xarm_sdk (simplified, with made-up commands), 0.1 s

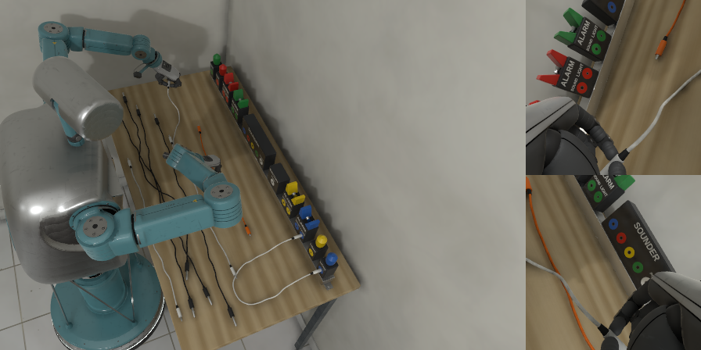R 465 9 71, 9 -14 -99, 94 33 4, 0, tips 18 36 105, 19 55 107, 7 45 63. L 467 488 87, 1 27 -96, -90 43 11, 0, tips 18 -36 106, 19 -55 108, 7 -45 63. Base. Camera 129 -806 1295, 33 50 -80, 90 -42 11
right.set_servo_cartesian([464.8, 9.1, 71.5, 177.7, 9.5, 109.1])
right.set_gripper_position(0)
right.move_thumb(18.1, 35.7, 105.4)
right.move_index(18.8, 55.1, 107.2)
right.move_middle(6.6, 45.1, 62.9)
left.set_servo_cartesian([467.1, 488.2, 86.9, 173.5, 14.6, -117.3])
left.set_gripper_position(0)
left.move_thumb(18.4, -36.0, 105.8)
left.move_index(19.1, -55.1, 107.6)
left.move_middle(6.7, -45.3, 62.7)
base.move(0.0, 0.0, 0.0)

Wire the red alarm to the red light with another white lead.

right.set_servo_cartesian([472.6, 36.7, 91.5, 176.1, 8.3, 119.9])
right.move_thumb(18.7, 39.4, 103.9)
right.move_index(19.8, 50.0, 104.2)
right.move_middle(6.6, 45.1, 62.8)
left.set_servo_cartesian([476.8, 456.7, 114.1, 169.3, 14.5, -134.4])
left.set_gripper_position(2)
left.move_thumb(19.4, -42.0, 102.8)
left.move_index(20.1, -48.1, 103.6)
left.move_middle(6.7, -45.1, 63.1)
base.move(0.1, -0.2, 0.0)
